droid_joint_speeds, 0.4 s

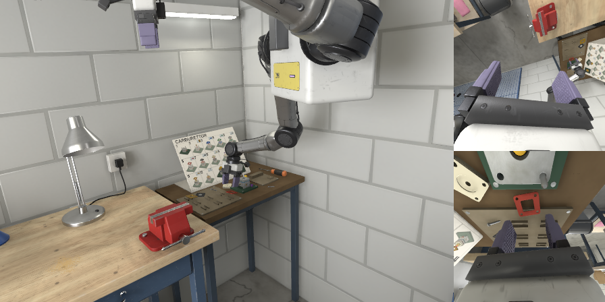R joints -19 17 44 76 40 -73 88, 181 -576 49, 20 13 -97, -65 76 -3, 55. L joints 112 13 -86 94 113 -97 84, 448 -30 691, 0 0 -100, 0 -100 0, 94. Torso joints 674. Base. Camera 385 841 618, -13 -95 -27, -99 16 -6

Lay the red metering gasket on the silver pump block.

[0.02, -0.01, 0.00, -0.06, 0.00, 0.06, -0.02, 0.42, 0.00, 0.00, 0.00, 0.00, 0.00, 0.00, 0.00, 0.00, 0.000, 0.000, 0.000, 0.000]
